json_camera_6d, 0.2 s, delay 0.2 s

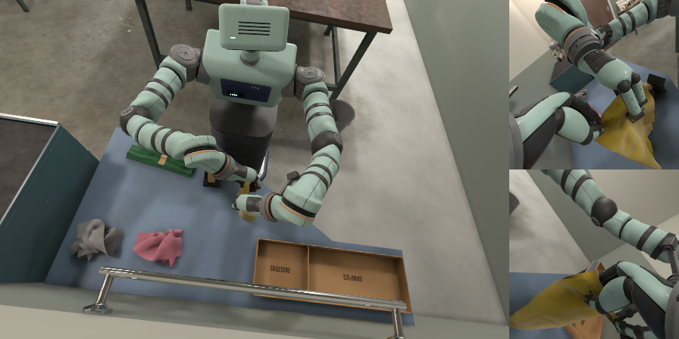R -21 51 671, 2 56 83, 100 3 -5, 0, tips 13 36 102, 18 47 105, 4 48 104. L -23 98 627, -9 27 96, 99 12 7, 0, tips 13 -35 103, 17 -47 104, 3 -46 104. Base. Camera 875, 11 -43 -90
{"right": {"position": [-0.021, 0.051, 0.671], "rotation": [0.047, -0.829, 0.557, 0.999, 0.026, -0.047], "gripper": 0.000, "thumb": [0.013, 0.036, 0.102], "index": [0.018, 0.047, 0.105], "middle": [0.004, 0.048, 0.104]}, "left": {"position": [-0.023, 0.098, 0.627], "rotation": [0.094, -0.957, 0.275, 0.991, 0.116, 0.065], "gripper": 0.000, "thumb": [0.013, -0.035, 0.103], "index": [0.017, -0.047, 0.104], "middle": [0.003, -0.046, 0.104]}, "base": [0.000, 0.000, 0.000]}

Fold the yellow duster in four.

{"right": {"position": [-0.021, 0.051, 0.671], "rotation": [0.047, -0.829, 0.557, 0.999, 0.026, -0.046], "gripper": 0.000, "thumb": [0.013, 0.041, 0.100], "index": [0.017, 0.043, 0.103], "middle": [0.004, 0.046, 0.104]}, "left": {"position": [-0.023, 0.098, 0.627], "rotation": [0.094, -0.957, 0.275, 0.991, 0.116, 0.066], "gripper": 0.000, "thumb": [0.014, -0.041, 0.101], "index": [0.018, -0.043, 0.103], "middle": [0.003, -0.046, 0.104]}, "base": [0.000, 0.000, 0.000]}
